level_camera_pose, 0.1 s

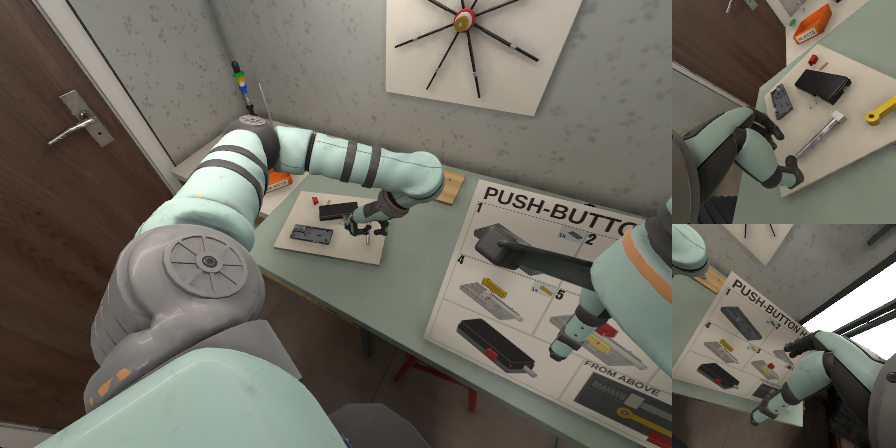R 193 271 112, 0 100 0, 77 0 63, 81, tips 13 -10 103, 18 89 104, 3 90 105. L 11 525 416, 0 100 0, 100 0 -9, 16, tips 14 -19 91, 14 -60 91, 5 -37 62. Camera 565, -9 75 65, 99 12 0
R548568278500600500577500563081t500500500i500500500m500500500 L503631354500600500600500491016t500500500i500500500m500500500

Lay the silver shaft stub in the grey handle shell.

Lt500501500
